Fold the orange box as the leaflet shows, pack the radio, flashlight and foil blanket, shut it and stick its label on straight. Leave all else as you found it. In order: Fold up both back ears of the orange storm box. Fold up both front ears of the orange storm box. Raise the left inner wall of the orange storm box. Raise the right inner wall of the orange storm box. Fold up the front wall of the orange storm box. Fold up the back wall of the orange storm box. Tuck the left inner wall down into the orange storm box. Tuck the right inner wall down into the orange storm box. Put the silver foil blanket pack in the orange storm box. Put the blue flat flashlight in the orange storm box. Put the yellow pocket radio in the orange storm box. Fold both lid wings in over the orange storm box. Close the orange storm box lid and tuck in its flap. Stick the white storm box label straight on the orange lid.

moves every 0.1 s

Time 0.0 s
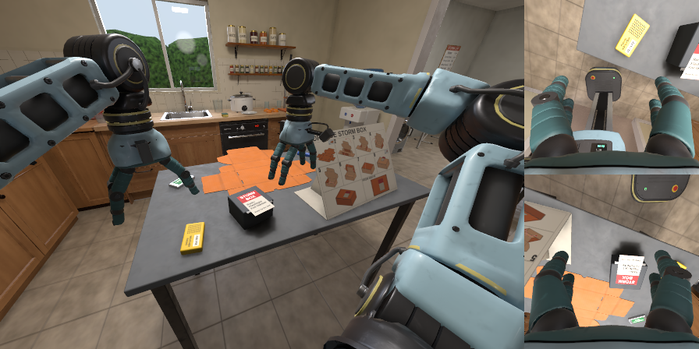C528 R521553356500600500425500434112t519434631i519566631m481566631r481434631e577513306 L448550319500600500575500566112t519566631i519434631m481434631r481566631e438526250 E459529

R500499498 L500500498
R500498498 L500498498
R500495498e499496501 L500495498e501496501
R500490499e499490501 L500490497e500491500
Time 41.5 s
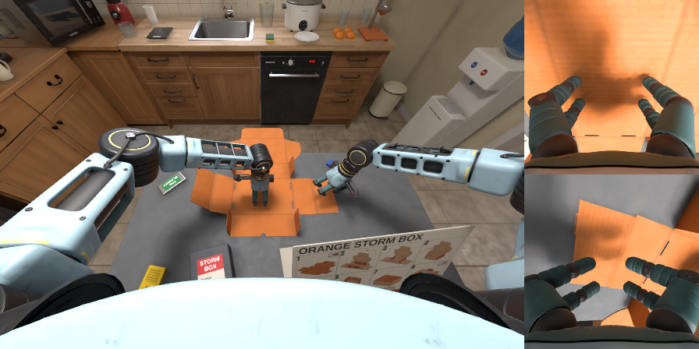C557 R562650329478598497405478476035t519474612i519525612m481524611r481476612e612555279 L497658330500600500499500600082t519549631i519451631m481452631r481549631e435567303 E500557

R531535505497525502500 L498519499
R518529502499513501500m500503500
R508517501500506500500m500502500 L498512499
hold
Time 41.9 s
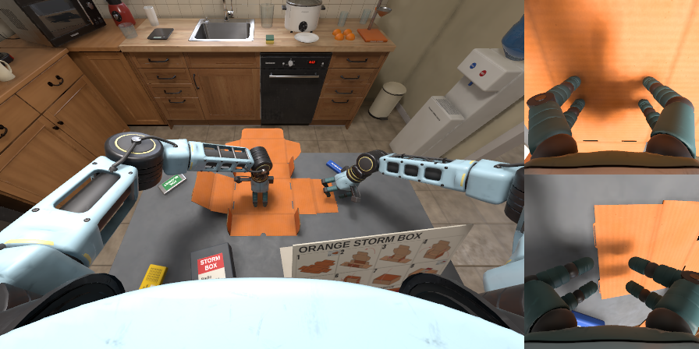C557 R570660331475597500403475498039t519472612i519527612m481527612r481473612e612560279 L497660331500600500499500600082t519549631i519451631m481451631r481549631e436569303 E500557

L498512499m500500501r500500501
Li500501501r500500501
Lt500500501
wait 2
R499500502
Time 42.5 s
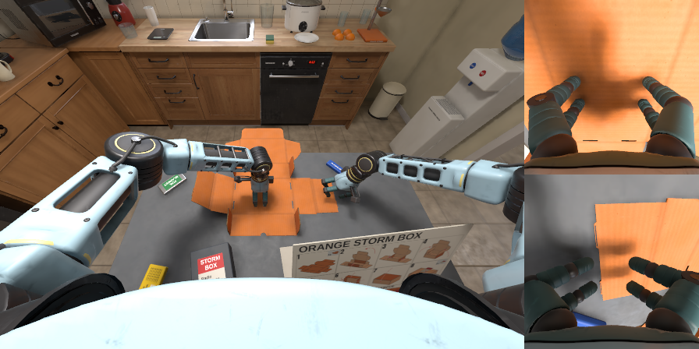C557 R570661332476597500403476499039t519472612i519527612m481527612r481473612e612560279 L497660332500600500499500600082t519549631i519451631m481451631r481549631e436569304 E500557

hold
Li500502501
R499500501
R499500501 Lm500501501
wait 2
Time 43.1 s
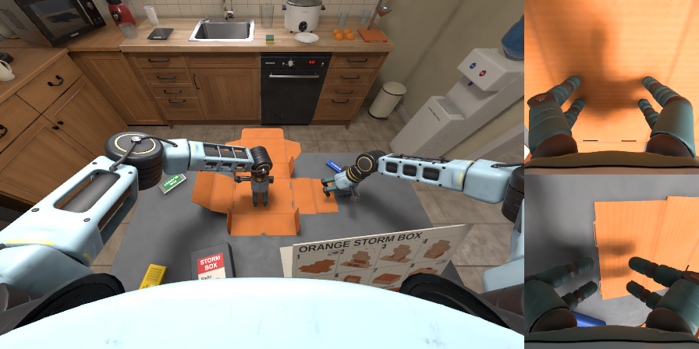C557 R570661332476597500403476499039t519472612i519527612m481527612r481473612e612560280 L497660332500600500499500600082t519549631i519451631m481451631r481549631e436569304 E500557

R499505500
R500509499
R500510499
R499508499
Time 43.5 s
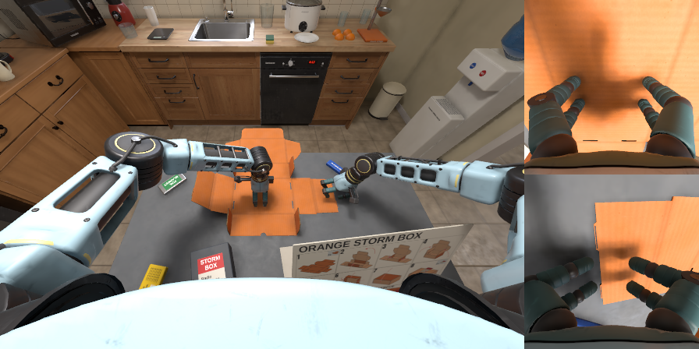C557 R570663332476597500403476499039t519472612i519527612m481527612r481473612e612561280 L497660332500600500499500600082t519549631i519451631m481451631r481549631e436569304 E500557

R495505500 Li500503501
R491502500
R488501500 Lt500499501
R487500500 Lm500501502
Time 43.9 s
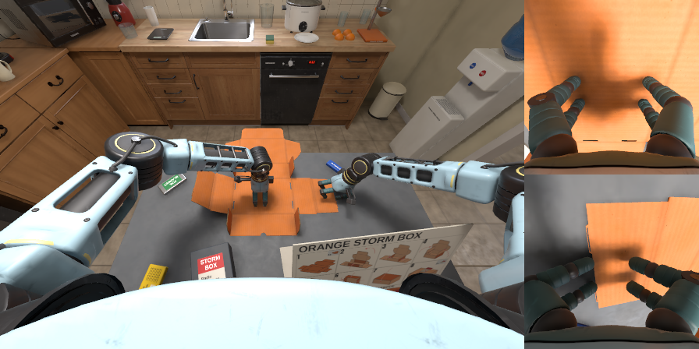C557 R568664332476597500403476499039t519473612i519527612m481527612r481473612e611562281 L497660332500600500499500600082t519549631i519451631m481451631r481549631e436569304 E500557

R490500501 Lt500499500
Lt500499500
R495499501 Li500503501m500501501
R495495501
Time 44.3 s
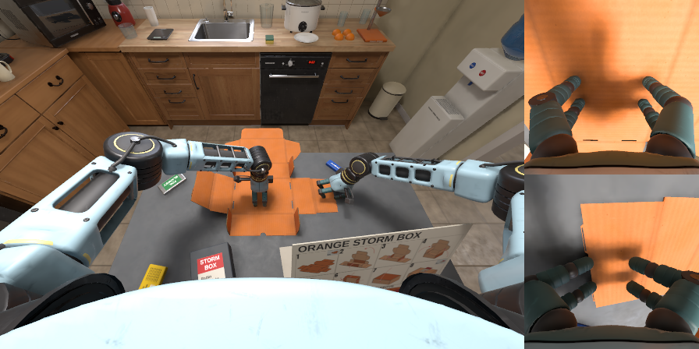C557 R566663332476597500403476499040t519472613i519527612m481527612r481472613e610562281 L497660332500600500499500600082t519549631i519451631m481451632r481549631e435569304 E500557

R495489501t500501499
R494482501500500501500
R491476501500500504500
R487472501500500507500t500502498r500502498
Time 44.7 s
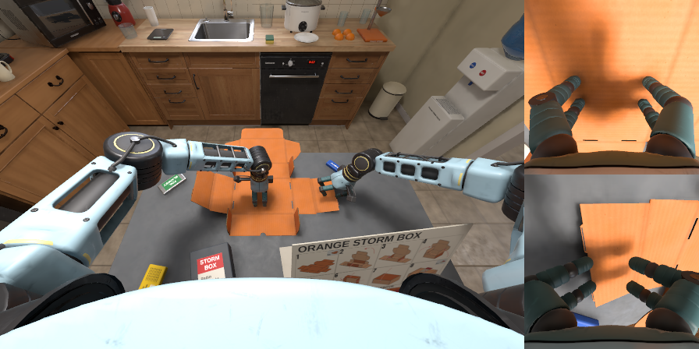C557 R565657332474597501403474499040t519471613i519527612m481527612r481471613e611560280 L497660332500600500499500600082t519549631i519451631m481451631r481549631e435569304 E500557

R483470501500500509500e508489492
R479470501500500511500 Li500504500
R475474500500500511500t500502498r500502498
R474478500499500511500 Lm500501500
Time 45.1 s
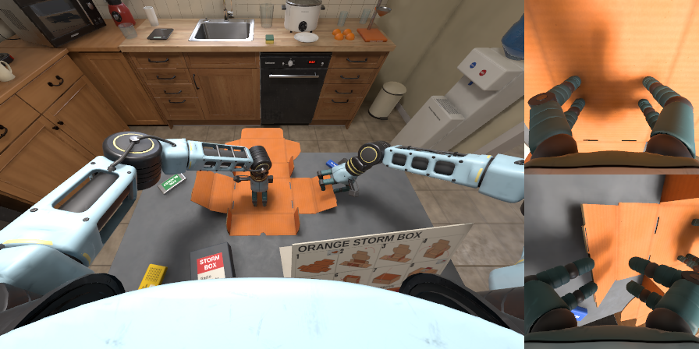C557 R561648332465594501406465499038t519473611i519527612m481527612r481473611e614556277 L497660332500600500499500600082t519549631i519451631m481451631r481549631e435569304 E500557

R474483500499500510500
R476488501500500510500
R483493501t500499501r500499501
R494497501500500504500
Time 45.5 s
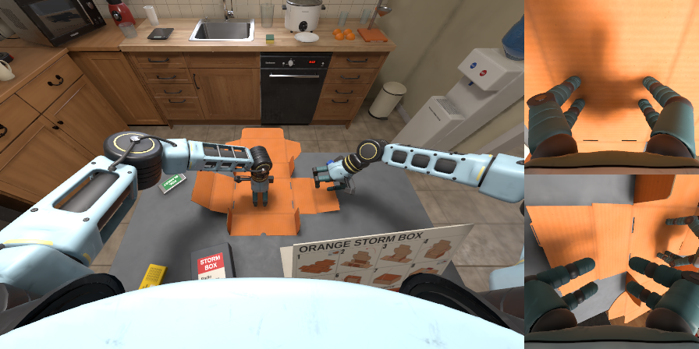C557 R553643331455590500410455499038t519474611i519527612m481527612r481474611e615556277 L497660332500600500499500600082t519549631i519451631m481451631r481549631e436569304 E500557

R514498501t500499501 Li500504501
R531502501t500499501r500499501
R540512500 Lm500501501
R539522500
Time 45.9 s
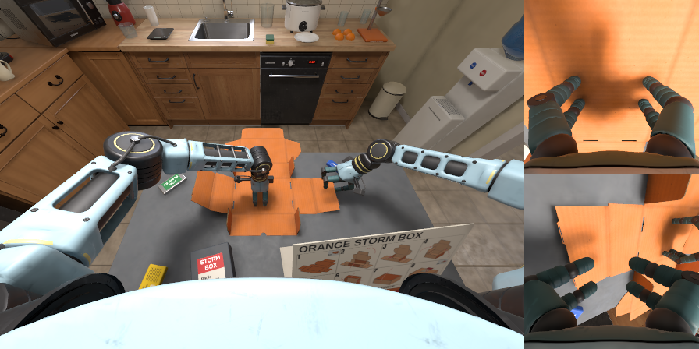C557 R563644332454589500411454499039t519472612i519527612m481527612r481473612e617557273 L497660332500600500499500600082t519549631i519451631m481451631r481549631e436569304 E500557

R527520500
Lt500498501
hold
Li500504502
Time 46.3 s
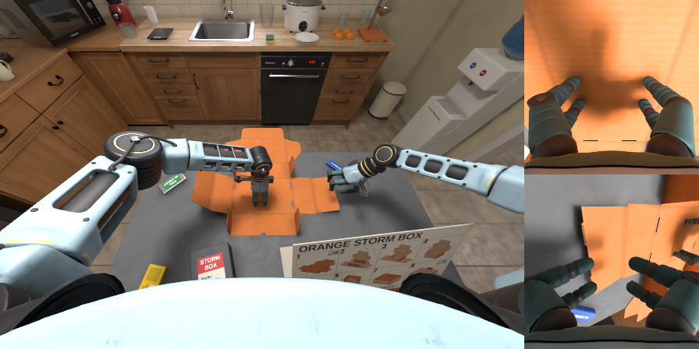C557 R568648331454589500411454499039t519472612i519527612m481527612r481473612e617559272 L497660332500600500499500600082t519549631i519451631m481451631r481549631e436569304 E500557

hold
hold
R504516501500500501500 Lm500501501
R509530501500500502500t500503498i500497498m500498498r500503498e493512508 Lt499498500
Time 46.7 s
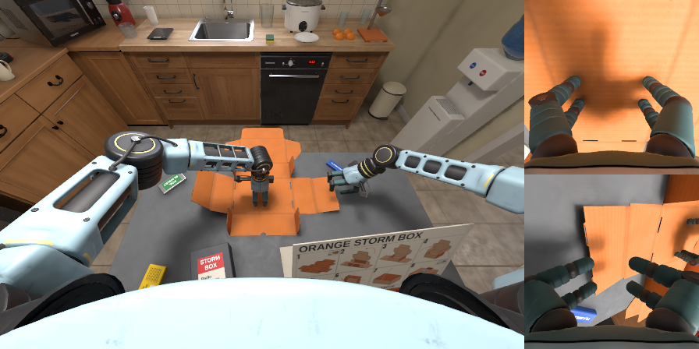C557 R568649332454589500411454499039t519472612i519527612m481527612r481473612e617559272 L497660332500600500499500600082t519549631i519451631m481451631r481549631e436569304 E500557

R508537501500500504500 Lr500499500
R503533501500500504500t500503498i500497498m500497498r500503498
R489522500500500504500t500503499i500497499m500497499r500503499 Li500505501
R477511500500500504500t500503499i500497499m500496499r500503499
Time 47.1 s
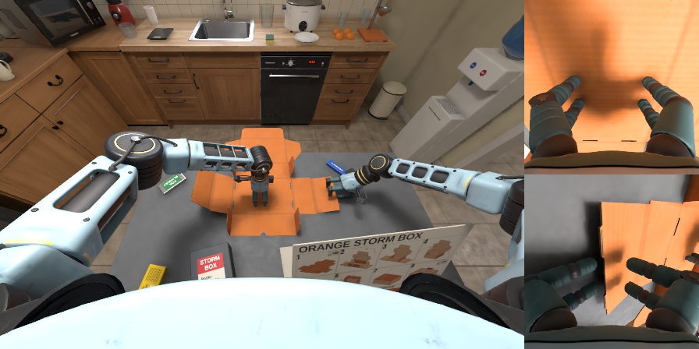C557 R568661331450586499414450499031t519476610i519524610m481524610r481476610e614565275 L497660332500600500499500600082t518548631i519451632m481451631r481548631e436569303 E500557

R474496500t500504499i500496499r500504499 Lr500500501
R477486500500500503500t500505499i500494499m500494499r500506499
R484480501500500504500t500505500i500495500
R487481500500500505500t500505500i500495500m500495500r500505500 Li500506500
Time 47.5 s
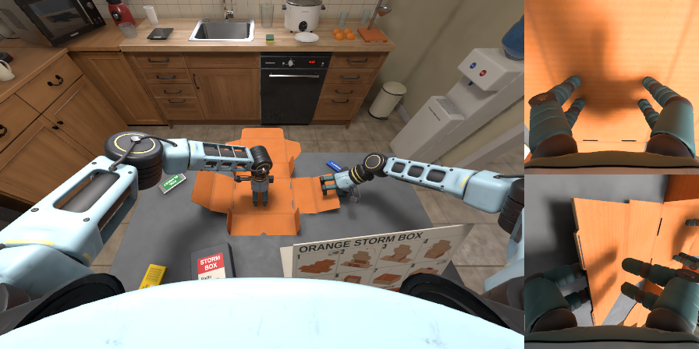C557 R561657331446584500416446499021t519482609i519519609m481519609r481481609e614565276 L497660332500600500499500600082t518549631i519451631m481451631r481549631e436569304 E500557

R489483500t500505500i500495500m500495500r500505500
R489485500t500499500i500495500m500495500r500505500e502492500
R490488501500500498500i500495500m500495500r500505500 Lt500498501
R491491501500500495500i500495500m500495500r500499500
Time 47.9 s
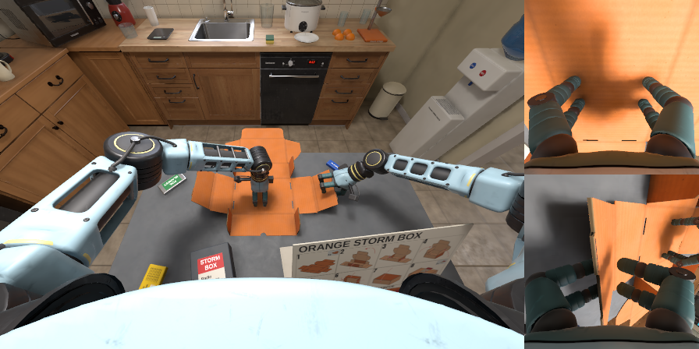C557 R558652331445584500416445499015t519482609i519513609m481514609r481485609e614562275 L497660332501600500499500600081t518549631i519451631m481451631r481549631e436569304 E500557

R494494501500500492500i500495500m500495500r500499500
R495495501500500491500i500495500m500495500
R496494501500500492500i500495500m500495500 Lm500501500
R495491501500500492500i500495500m500495500
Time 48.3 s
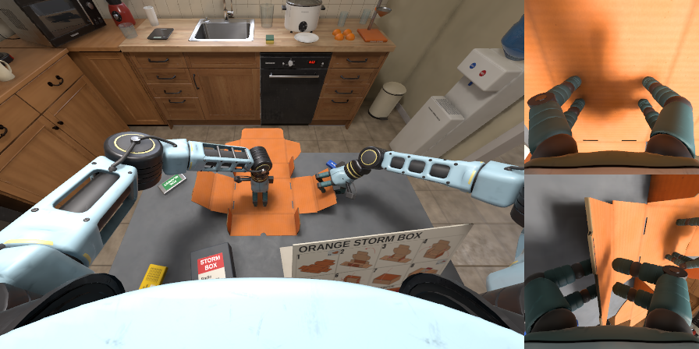C557 R557650331452588500412452499011t519481609i519508609m481509609r481483610e614560277 L497660332500600500499500600081t518549631i519451631m481451631r481549631e436569304 E500557

R490484501500500491500i500499500m500499500r500501499
R485478501500500488500t500503498i500498497m500498497r500505497
R478474500500500484500t500506497i500495495m500495495r500509495 Lt501498500i500505501r500499500
R473472501500500481500t500507496i500493494m500493494r500511493e484476524 Lm500501501
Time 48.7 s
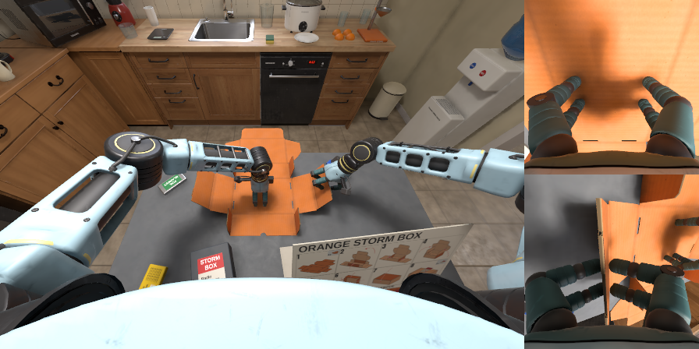C557 R552643331467594500406467499003t519485607i519504606m481504606r481487608e613555279 L497660332500600501499499600081t518549631i519451631m481451631r481549631e436569304 E500557

R469475501500500479500
R468477501500500477500t500504498i500494497m500494497r500508495
R466482501500500476500t500503499
R464486501500500476500
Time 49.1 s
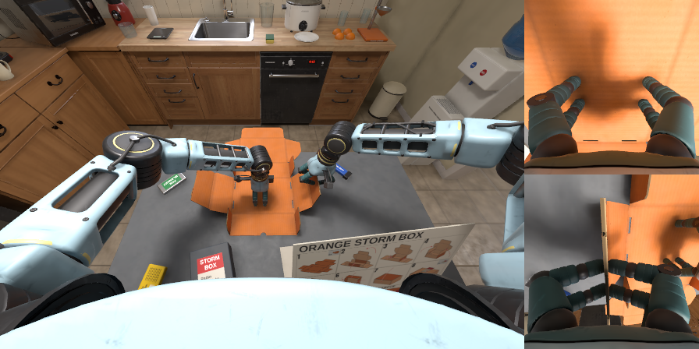C557 R542635331492600500400492499000t519488606i519502606m481502606r481488607e603546290 L497659332500600500499500600081t519549631i519451631m481451631r481549631e436568304 E500557

R466490501500500478500 Li500505502
R470493501500500481500
R479496500500500487500
R490499501500500494500t500502499i500496497m500497497r500506496
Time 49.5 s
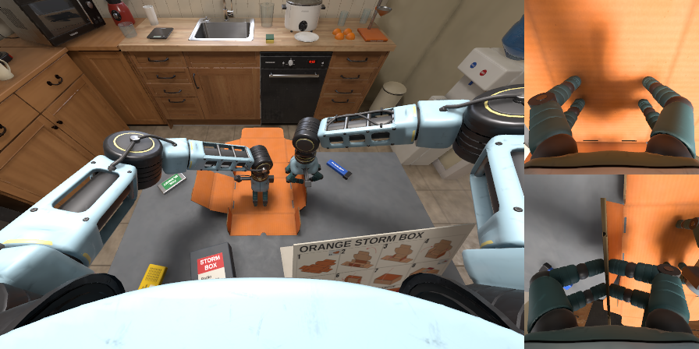C557 R534633331512599501401512499000t519487606i519502606m481502606r481488608e588543300 L497659332500600500499500600081t519549631i519451631m481451631r481549631e436568304 E500557

R504501501499500505500t500501500i500499499m500499499r500502499
R517501501499500515500t500499500i500501500m500501500r500499500
R527497501499499521500t500497500i500503500m500503500r500497500 Lm500502501
R533492501500499523500t500495500i500505500m500505500r500495500e554503461
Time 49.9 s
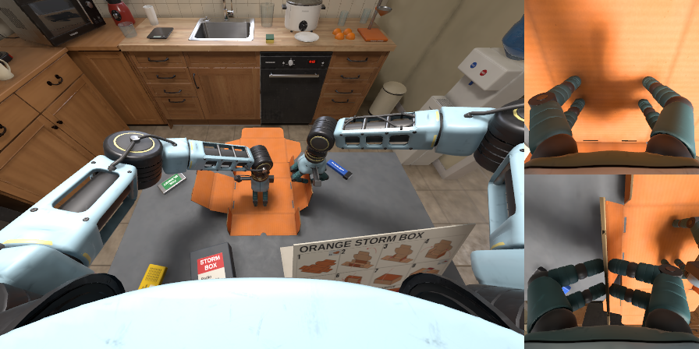C557 R538632331501600500400501499002t519486607i519504607m481504607r481486608e596545296 L497659332500600500499500600081t519549631i519451631m481451631r481549631e436568304 E500557

R534481500500500521500t500485505i500523503m500523503r500485503
R529474497499501517500t500485507i500523505m500522505r500482505
R506480484492503516500t500492503i500518504r500487504 Lr500499501
R479491470484504516500t500498500r500495502
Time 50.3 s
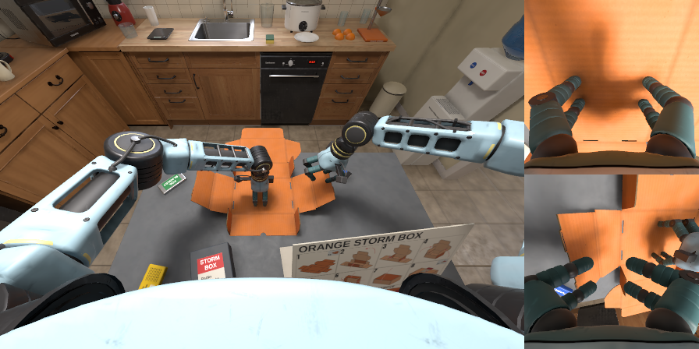C557 R545626328476597497403476502037t519472612i519525611m481525611r481472613e610545283 L497660332500600500499500600081t519549631i519451631m481451631r481549631e436569304 E500557

R460501459478506517500t500501499r500500499 Lt500498501
R453505454476506518500r500501499e495514506 Li500505501r500498501
R456507451475507518500e496517504
R462510448475507519500e500519499
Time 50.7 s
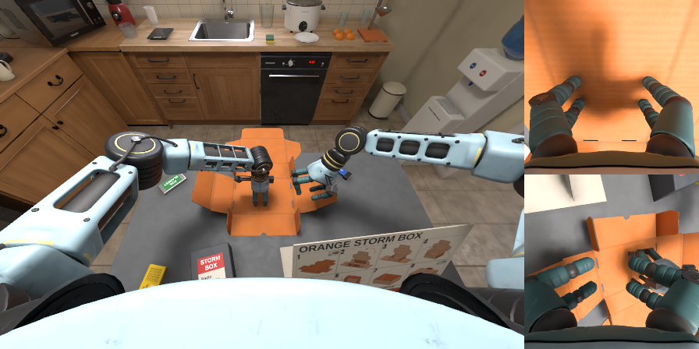C557 R531627312456586474410460517038t519473612i519527611m481527611r481473612e610550283 L497660332500600500499500600081t519549631i519451631m481451631r481549631e436569303 E500557

R471513445474507519500
R480515443474507519500
R486517442474507519500
R489517445476506518500 Li500505500
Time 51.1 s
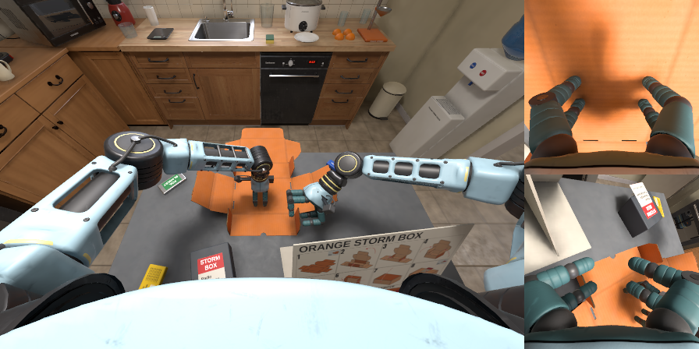C557 R523631293437564456422449537038t519473612i519527611m481527611r481473612e612558280 L497660332500600500499500600081t519549631i519451631m481451631r481549631e436569304 E500557

R493513461483505513500
R496507480
R498503493
hold
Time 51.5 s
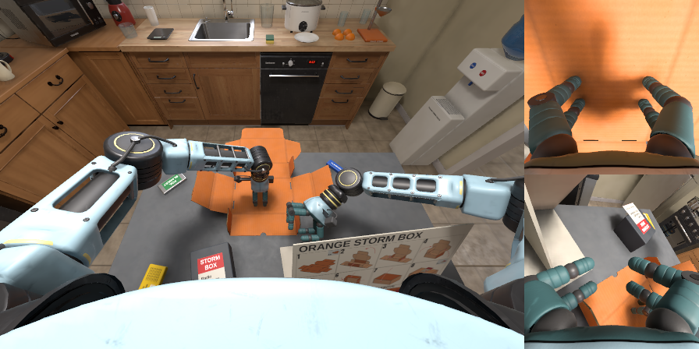C557 R522633285430554452428448546038t519473612i519527611m481527611r481473612e614563276 L497660332500600500499500600081t519549631i519452631m481452631r481549631e436569304 E500557

hold
hold
Lr500497500
hold
R500501501
Li500505501
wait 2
R501515498505499500500 Lt500499500r500498500
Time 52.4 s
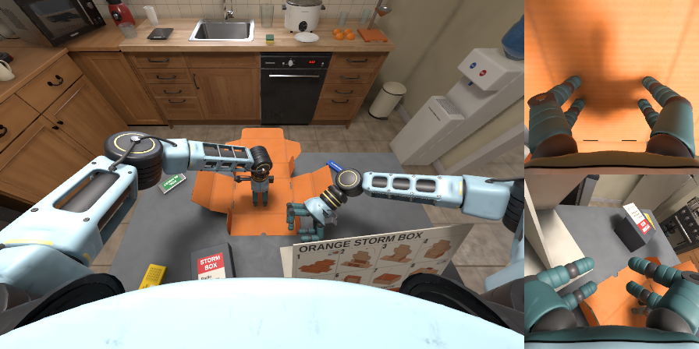C557 R522634285430554452428448546038t519473612i519527611m481527611r481473612e614563276 L497660332500600500499500600081t519549631i519451631m481451631r481548631e436569304 E500557

R502530497511500500500e499505499
R502541497516500500500
R502541499517500500500
R500527507513500499500 Lt499499500
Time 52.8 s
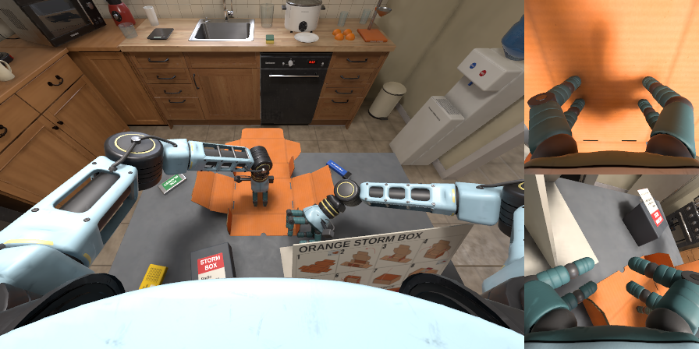C557 R523645284430560460428441537038t519473612i519527611m481527611r481473612e613566276 L497660332500600500499500600081t519549631i519451631m481451631r481549631e436569304 E500557

R499510514
R498495518504500499500
R498487518503500500500
R498482520503500500500 Lt500499501
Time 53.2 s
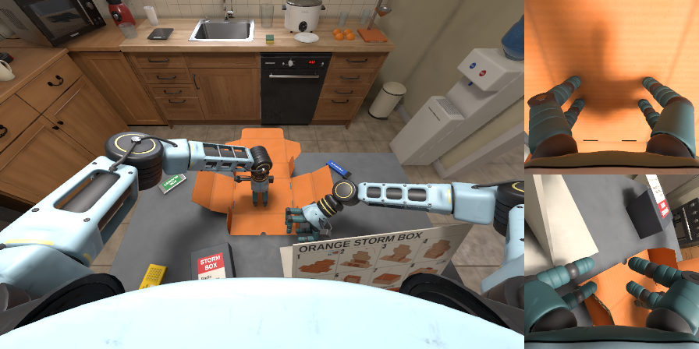C557 R523646289431563464428439533038t519473612i519527611m481527611r481472612e613567277 L497660332500600500499500600081t518549631i519452631m481451631r481549631e436569304 E500557

R499480524503500500500 Li500504501m500501500r500498501
R499480530504500500500 Lt500498501
R498481535505500500500 Lr500497501
R498484538505500500500e494492511 Lt500497501
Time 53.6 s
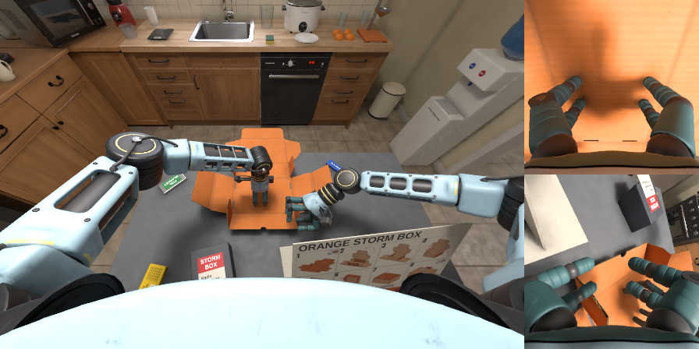C557 R522640295431564467428438531038t519473612i519527611m481527611r481472612e613564278 L497660332500600500499500600081t518550631i519453631m481452631r481550631e436569304 E500557

R498488540505499501500e491495514
R498493541504499501500 Li500502502m500500501
R497499541504499501500 Lm500500501r500497501
R497505539504500500500 Lr500497501
